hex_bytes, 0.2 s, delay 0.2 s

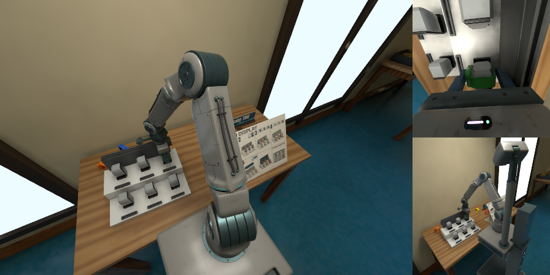R -212 654 465, 0 100 0, -40 0 92, 67. Base. Camera 788, 0 74 67, 100 0 0

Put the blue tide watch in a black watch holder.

8028006E8800800800644800800800
